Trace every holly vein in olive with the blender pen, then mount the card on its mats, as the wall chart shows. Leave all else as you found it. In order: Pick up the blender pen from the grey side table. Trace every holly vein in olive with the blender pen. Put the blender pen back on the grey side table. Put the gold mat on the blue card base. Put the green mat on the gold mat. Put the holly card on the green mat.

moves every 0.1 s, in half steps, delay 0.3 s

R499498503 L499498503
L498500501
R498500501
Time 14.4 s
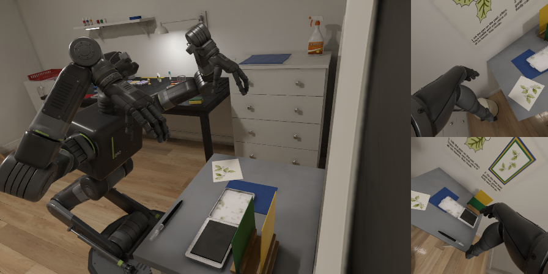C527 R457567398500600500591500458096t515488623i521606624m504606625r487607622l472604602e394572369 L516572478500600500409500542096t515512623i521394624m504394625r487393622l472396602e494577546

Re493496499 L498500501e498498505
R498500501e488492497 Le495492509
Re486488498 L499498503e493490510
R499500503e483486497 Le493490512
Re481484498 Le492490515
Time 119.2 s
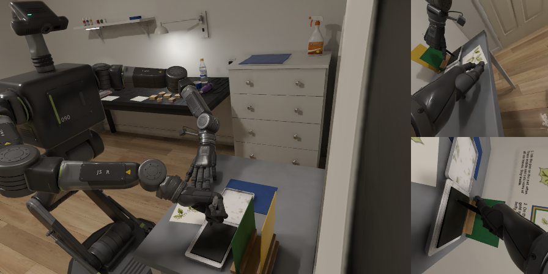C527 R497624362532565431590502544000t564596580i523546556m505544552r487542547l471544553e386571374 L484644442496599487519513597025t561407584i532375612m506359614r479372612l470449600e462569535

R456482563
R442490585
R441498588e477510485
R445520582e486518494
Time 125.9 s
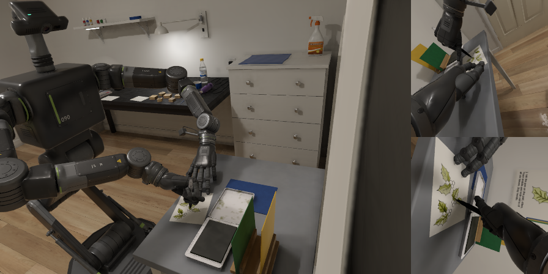C527 R481629386532565431590502544000t564596580i523546556m505544552r487542547l471544553e378577370 L484644442496599487519513597025t561407584i532374612m506359613r479372612l470449600e462569535

R498502501
hold
hold
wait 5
R497496499
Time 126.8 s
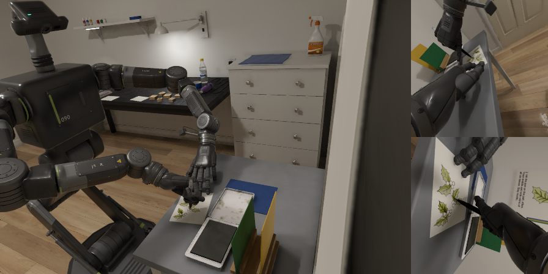C527 R481629386532565431590502544000t564596580i523546556m505544552r487542547l471544553e378577370 L484644442496599487519513597025t561407584i532374612m506359613r479372612l470449600e462569535

R498492501
R502492499
R505494497
R503500496
R502506499
R503506501
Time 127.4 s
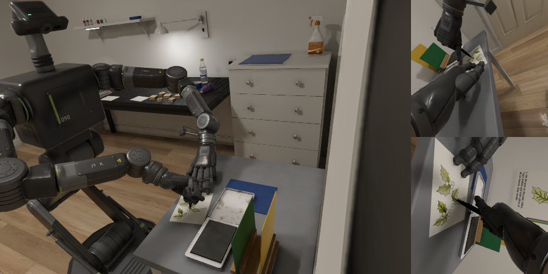C527 R481628386532565431590502544000t564596580i523546556m505544552r487542547l471544553e378577370 L484644442496599487519513597025t561407584i532374612m506359613r479372612l470449600e462569535

R508502503
R510500502
R510500502
R507496501
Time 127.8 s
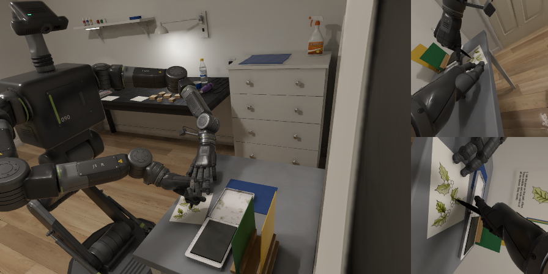C527 R482629386532565431590502544000t564596580i523546556m505544552r487542547l471544553e379577370 L484644442496599487519513597025t561407584i532375612m506359613r479372612l470449600e462569535

R503492501
R492492497
R481494498
R483502497
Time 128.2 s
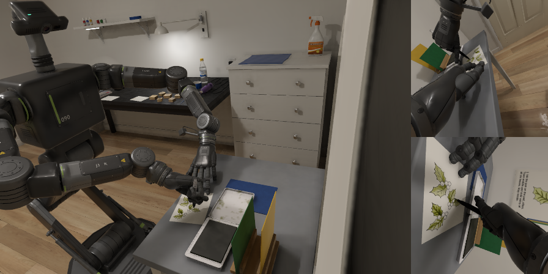C527 R484629386532565431590502544000t564596580i523546556m505544552r487542547l471544553e381577371 L484644442496599487519513597025t561407584i532374612m506359613r479372612l470449600e462569535

R491506500
R497506504
R497502508
R495502512
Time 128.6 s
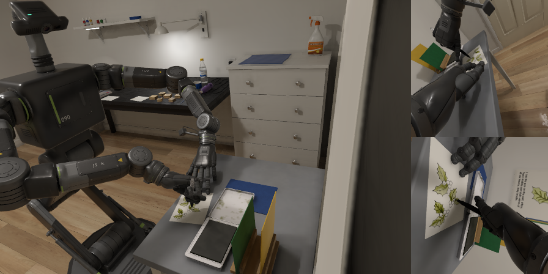C527 R482628386532565431590502544000t564596580i523546556m505544552r487542547l471544553e379577370 L484644442496599487519513597025t561407584i532375612m506359614r479372612l470449600e462569535

R493500513
R494496510
R496492504
R503492496
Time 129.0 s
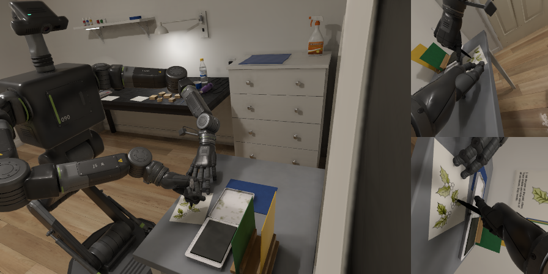C527 R482629387532565431590502544000t564596580i523546556m505544552r487542547l471544553e379578370 L484644442496599487519513597025t561407584i532374612m506359613r479372612l470449600e462569535

R509496491
R510502493
R505506497
R504504500
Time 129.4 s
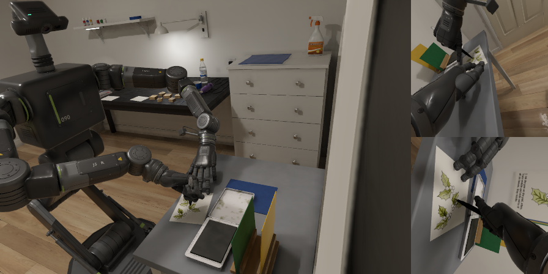C527 R481628388532565431590502544000t564596580i523546556m505544552r487542547l471544553e379578370 L484644442496599487519513597025t561407584i532374612m506359613r479372612l470449600e462569535

R505502502
R508500503
R512500505
R509496504e512492505
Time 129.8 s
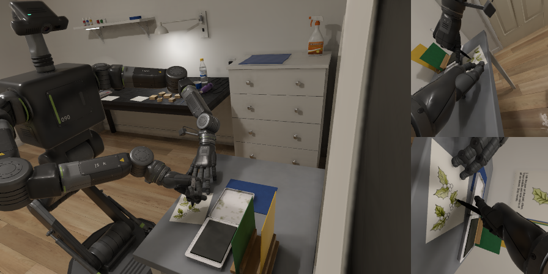C527 R483629387532565431590502544000t564596580i523546556m505544552r487542547l471544553e380578371 L484644442496599487519513597025t561407584i532374612m506359613r479372612l470449600e462569535

R504492503
R489492496
R480494492
R483500493
